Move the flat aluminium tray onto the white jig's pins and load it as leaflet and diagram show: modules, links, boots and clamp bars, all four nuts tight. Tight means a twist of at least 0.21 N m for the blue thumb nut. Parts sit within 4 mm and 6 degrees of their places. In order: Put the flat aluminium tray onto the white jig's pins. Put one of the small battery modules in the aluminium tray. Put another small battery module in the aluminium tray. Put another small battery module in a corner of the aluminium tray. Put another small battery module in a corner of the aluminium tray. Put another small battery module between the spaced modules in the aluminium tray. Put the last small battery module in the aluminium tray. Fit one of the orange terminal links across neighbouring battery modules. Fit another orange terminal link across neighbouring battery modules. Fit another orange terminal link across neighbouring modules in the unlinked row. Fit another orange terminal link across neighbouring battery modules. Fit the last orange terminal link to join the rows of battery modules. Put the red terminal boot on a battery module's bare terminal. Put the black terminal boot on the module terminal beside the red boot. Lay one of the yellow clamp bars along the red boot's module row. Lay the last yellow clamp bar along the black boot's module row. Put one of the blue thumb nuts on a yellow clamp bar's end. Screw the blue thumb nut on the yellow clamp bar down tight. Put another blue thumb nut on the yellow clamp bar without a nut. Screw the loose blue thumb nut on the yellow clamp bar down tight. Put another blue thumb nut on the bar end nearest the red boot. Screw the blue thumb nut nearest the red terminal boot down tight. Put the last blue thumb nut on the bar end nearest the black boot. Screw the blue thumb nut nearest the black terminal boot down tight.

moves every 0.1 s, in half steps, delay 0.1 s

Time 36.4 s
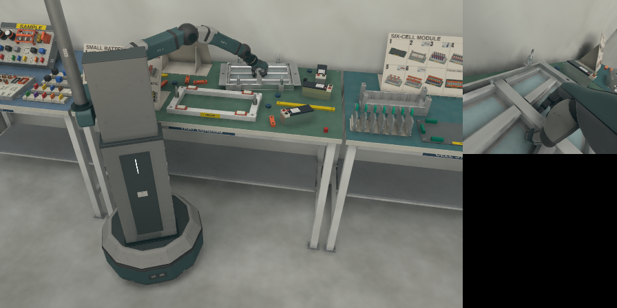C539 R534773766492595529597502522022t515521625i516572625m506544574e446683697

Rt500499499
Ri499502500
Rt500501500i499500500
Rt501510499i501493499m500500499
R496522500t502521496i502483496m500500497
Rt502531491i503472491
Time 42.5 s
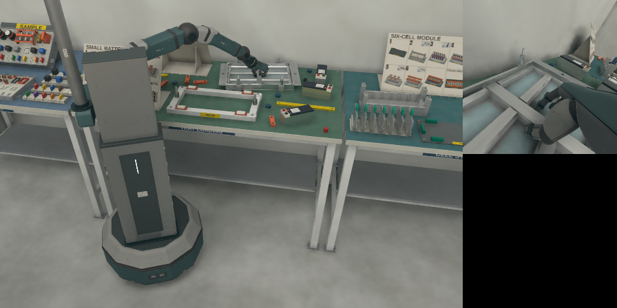C539 R534773765492593537599503512011t520528624i523566625m507543565e447682696

R496514508
R496510508m500501499
R495506508501498497500
R495502508
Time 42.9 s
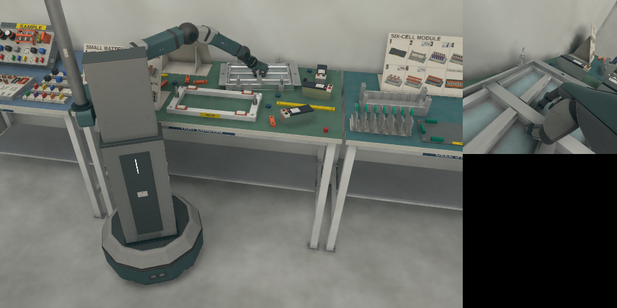C539 R534773765493593537599503512012t520528624i523566625m507544563e447681696

R497500510
hold
hold
R497494510
R497490510
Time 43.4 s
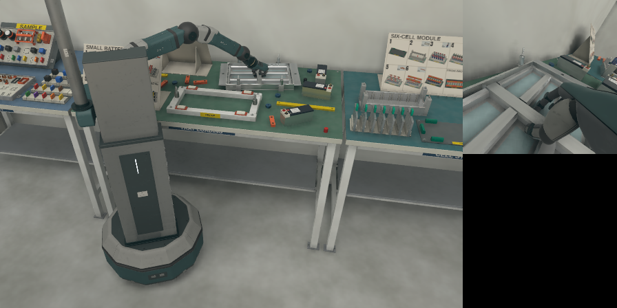C539 R534773765493593537599503512012t520528624i523566625m507544563e447681696

hold
R497490510501498497500
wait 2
R497486510
R497484510
R497484510
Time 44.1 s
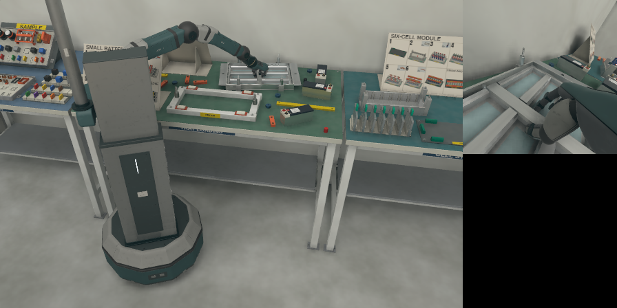C539 R534773765493593537599503512012t519528624i523566625m507544563e446680696

R496484508t500531488m500501500
R496484508
hold
R496484506
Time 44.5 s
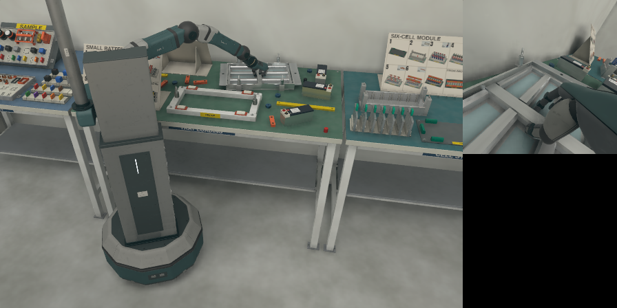C539 R534773765493593537599503513012t519528624i523566625m507545563e446680696

R495482504
R495480504t502529488i497472488
hold
hold
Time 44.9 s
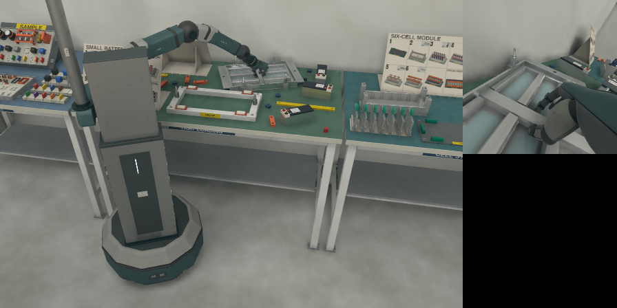C539 R534772766493593537599502513011t514529624i517567625m507545563e446679696

Rt506528489i504477491
Rt500516494i502488495
Rt500517493i502486494
Rt497494504i499508504m500498511
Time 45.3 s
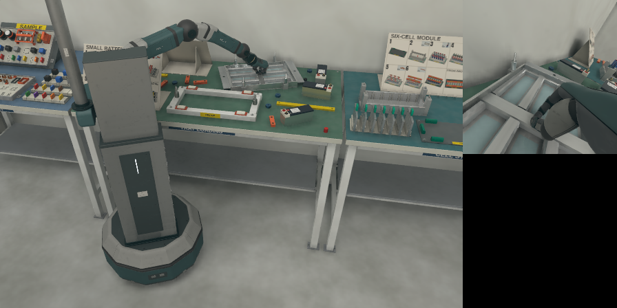C539 R534769766494593537599502513000t518544620i518553622m507545563e446678696

R497500499t497495504i497507504
R498488501498498501500t497495504i493507503
R497482499493492498500t498500502i497500501
R500482500488486496500t499503500i500496500
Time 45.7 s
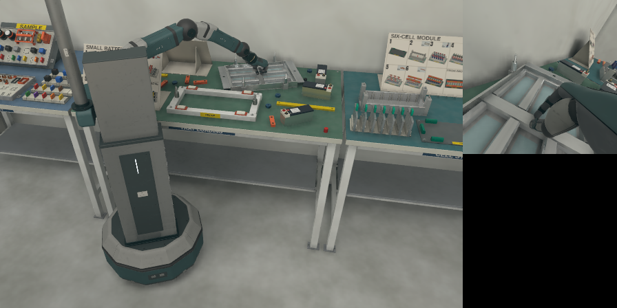C539 R534767766493593535599501516000t515540624i516560626m507543574e445676696

R501486502485484495500t500504500i501495500
R499492503488486496500i501495500
Rt500501500i500495500
R500498500i500494499
